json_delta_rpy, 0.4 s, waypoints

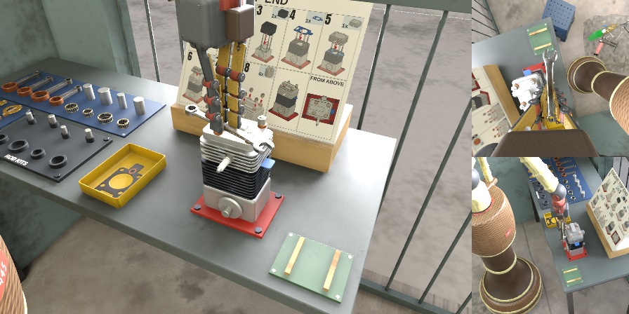R 523 109 261, 0 0 -100, -86 -51 0, 12. Camera 403 -329 542, 24 75 -62, 95 -31 -1

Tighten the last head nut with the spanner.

{"arm": {"position": {"x": -4.2, "y": 29.6, "z": 0.1}, "rotation": {"roll": -0.2, "pitch": -0.3, "yaw": 51.3}, "grip": 0.00}}
